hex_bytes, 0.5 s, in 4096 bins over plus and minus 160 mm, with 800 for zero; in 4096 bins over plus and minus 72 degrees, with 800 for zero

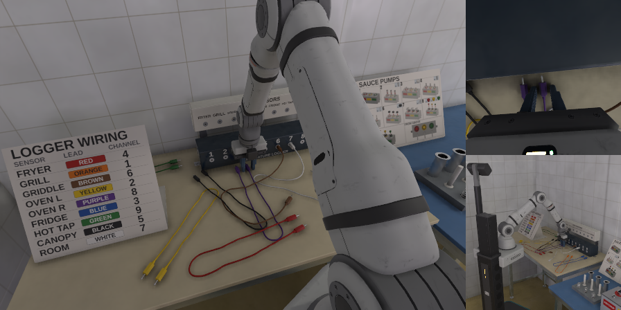R 26 555 691, -4 99 13, 97 0 25, 27. Base. Camera 568, -3 58 81, 100 5 0

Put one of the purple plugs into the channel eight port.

800800800800800800FFF800800800
